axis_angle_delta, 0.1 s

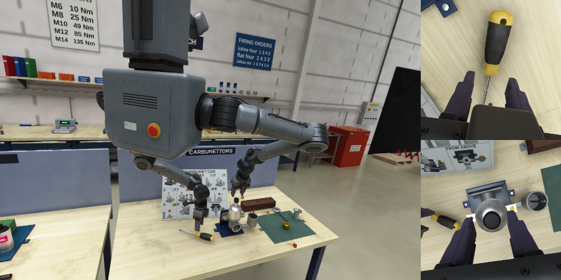R 388 -258 271, 29 16 -94, 61 -79 6, 45. L 274 -90 73, 1 -1 -100, -100 -8 -1, 46. Base. Camera -579 -428 841, 90 33 -27, 37 -93 9

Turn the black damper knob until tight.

right position: 0.2 -0.1 -0.6; rotation: -0.52 0.83 0.17 14.3
left position: 0.0 0.0 0.0
base: 0.0 0.0 0.0
